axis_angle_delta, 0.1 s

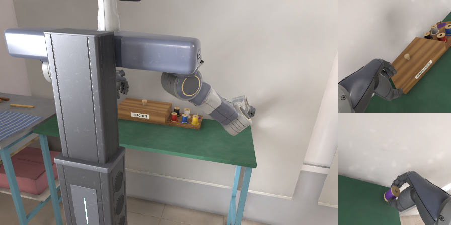R 703 -471 42, 29 -11 -95, 89 -34 31, 28, tips 15 25 124, 24 67 126, 6 68 125, -10 41 58, -21 40 53. L 562 212 163, 11 0 -99, -97 24 -10, 45, tips 15 -16 125, 20 -77 125, 4 -76 125, -12 -77 121, -27 -79 109. Base. Camera -645 -347 631, 89 21 -40, 24 -97 4

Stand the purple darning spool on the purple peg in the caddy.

right position: 0.0 0.1 1.1; gripper: 1.3; thumb: 0.1 1.0 -0.3; index: -0.1 -0.6 -0.1; middle: 0.0 -0.5 -0.2; ring: 0.0 0.0 -0.1; little: 0.0 0.1 -0.1
left position: 0.0 0.0 0.0; gripper: 4.5; thumb: 0.0 0.0 0.0; index: 0.0 0.0 0.0; middle: 0.0 0.0 0.0; little: 0.0 0.1 0.0
